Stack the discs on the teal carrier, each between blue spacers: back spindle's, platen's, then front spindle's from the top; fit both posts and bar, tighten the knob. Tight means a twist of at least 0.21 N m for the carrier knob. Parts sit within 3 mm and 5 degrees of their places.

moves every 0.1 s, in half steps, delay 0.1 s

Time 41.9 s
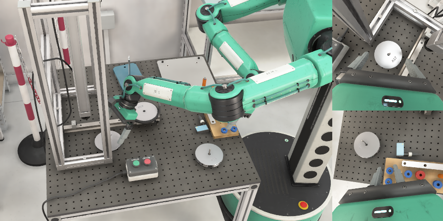C545 R567795521455586477454500589034e555737618 L460797510458586473445500584110e555718474

R502498502
hold
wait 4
R503514505
R503528505
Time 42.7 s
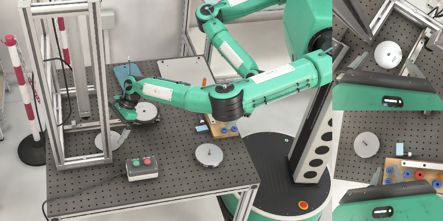C545 R567796521455586477454500589034e555738618 L460797510458586472445500584110e555718474

R503532505e503512505
R501530504e501508504
R502522502
R502514500
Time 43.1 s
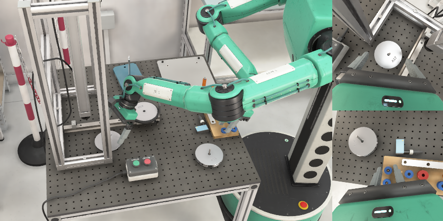C545 R567803522455586477454499589034e555740618 L460797510458586472445500584110e555718474

R504508501
R504504503
R502500502
hold
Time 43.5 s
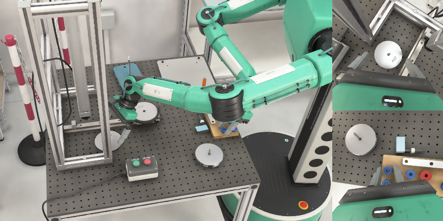C545 R567805522455586477454499589034e556741618 L460797510458586472445500584110e555718474

hold
R502498500500500500493
hold
R502498502500500500495
hold
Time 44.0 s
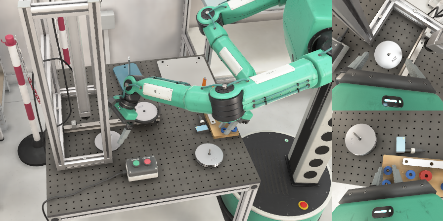C545 R567805522455586477454499589025e556741618 L460797510458586472445500584110e555718474

hold
hold
R502484502498500500493 L498500500
R499468506 L491504496
